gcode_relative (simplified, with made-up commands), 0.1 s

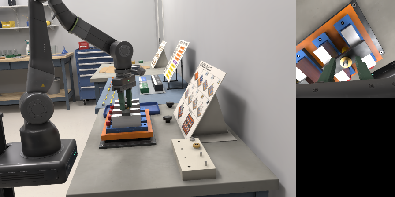R 397 66 136, 0 0 -100, -49 -87 0, 43. Base. Camera 449 -1183 454, 3 97 -23, 100 -4 -6

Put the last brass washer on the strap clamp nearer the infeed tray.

G91 G1 X2.5 Y-1.6 Z7.0
